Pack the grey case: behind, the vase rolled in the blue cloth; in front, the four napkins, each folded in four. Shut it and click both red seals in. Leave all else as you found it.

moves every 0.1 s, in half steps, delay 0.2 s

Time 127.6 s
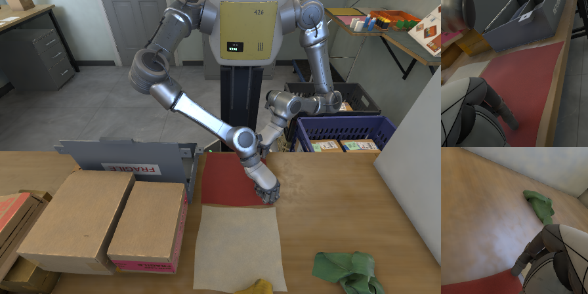C544 R537665361501600499568498427016t515528634i517574635m507547578r489544570e446574410 L539665410499600499573501569011t515469633i517429634m507453578r490456569e623644477

Rt500503500i500498500m500500497r500500497 L496498500t499496500i500504500m500500497r500500497
R498498504t499504500i500497500m500500497r500500497 L496498500t499496500i500504500m500500497r500500497
R496498506t499502500i500499500m500500497r500501497 L496498498t499496499i500504499m500500497r500500497
Rt500505499i501495499m500500497r500501497 L496498498t499495499i500504499m500500497r500499497
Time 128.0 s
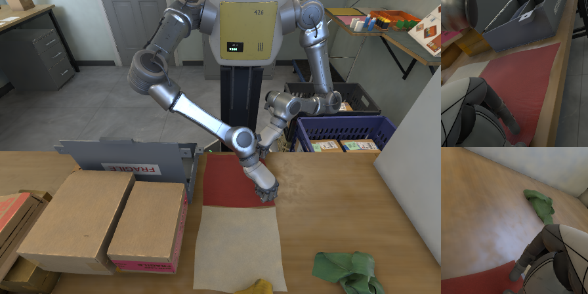C544 R537665362502600499568498427004t516537632i517566633m507547574r489544566e445575410 L539665410499600499573501569001t517462632i518435633m507453573r490456566e623644477

R496500504t499504499i500495499m500500497r500501497 L496498500t499496499i500504499m500500497r500499497
R496498504t499493502i499507502m500500506r500499505 L496498500t499497500i500502500m500499498
R496498506t499495503i498506503m500500510r500498509 L496500498t498508503i498491503m500500507r500501506
Rt499497502i499502502r500499508 Lt499506503i499494503m500500511r500501510
